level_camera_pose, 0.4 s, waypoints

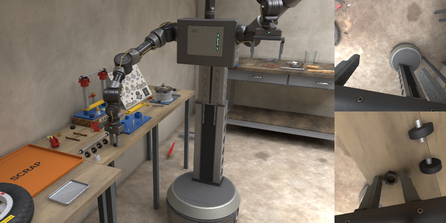R -296 769 1537, 0 100 0, -82 0 57, 34. L 447 245 1369, 0 100 0, -93 0 38, 110. Base. Camera 785, 0 35 94, 100 0 0
R426692634500600500418500557034 L612561592500600500407500538110 B500500500

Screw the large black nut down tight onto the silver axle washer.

R426692634500600500418500557000
